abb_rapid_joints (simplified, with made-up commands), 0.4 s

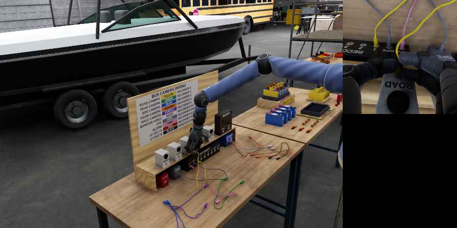R joints 95 48 -118 84 -61 -5 64, 877 -468 145, 18 -9 -98, 45 89 -1, 1, tips 0 -13 159, 15 7 158, -15 14 161. Torso joints 908. Base. Camera 553 1134 1012, 26 -90 -35, -97 -26 -5
MoveAbsJ [94.6,47.6,-117.8,84.2,-61.2,-5.3,63.5], v10, fine, tool0;
g_MoveTo 1.3;
Set_thumb [0.0,-13.2,158.5];
Set_index [15.2,7.5,158.1];
Set_middle [-15.2,13.8,160.8];
Set_torso [907.6];
Set_base [0.0,0.0,0.0];

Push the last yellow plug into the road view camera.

MoveAbsJ [94.2,46.9,-117.7,81.7,-60.7,-4.4,62.3], v30, fine, tool0;
g_MoveTo 0.0;
Set_thumb [0.0,-0.1,150.0];
Set_index [15.2,-0.6,153.7];
Set_middle [-15.2,0.5,153.3];
Set_base [-0.2,0.1,0.0];
